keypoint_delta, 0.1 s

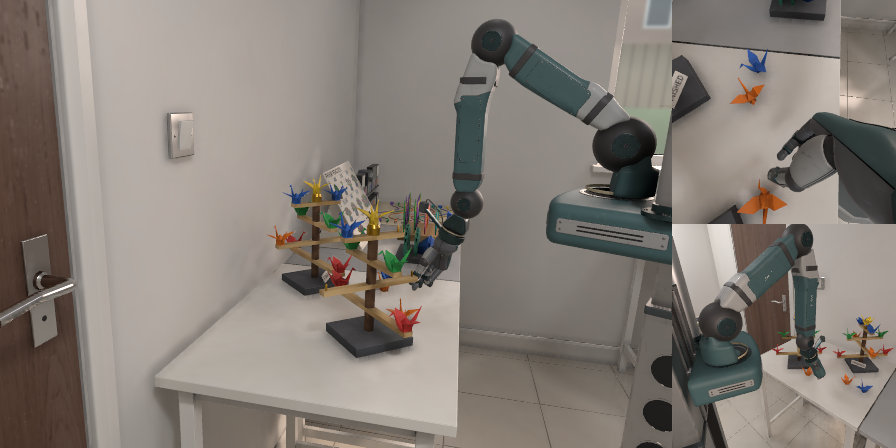R 209 433 1208, -66 68 -32, 37 66 65, 6, tips 15 32 125, 16 62 125, 7 43 74. Base. Camera 506, 1 23 97, 100 -3 0

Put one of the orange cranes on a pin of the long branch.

R467486514543519470539517475t500500500i500500500m500500500 B500500500
